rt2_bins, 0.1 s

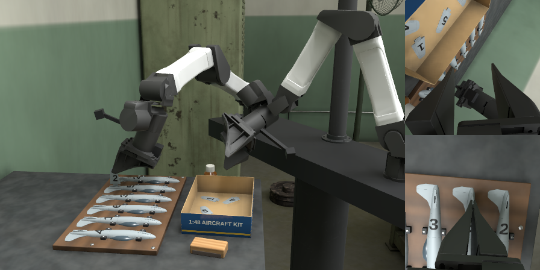R 620 -125 66, 34 -23 -91, -59 -81 -1, 1. L 390 67 109, 93 9 -36, 27 52 81, 50. Camera 916 894 458, -46 -84 -28, -88 48 -1

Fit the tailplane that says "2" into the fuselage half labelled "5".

0 128 128 127 128 128 128 255 128 128 128 128 128 128 84
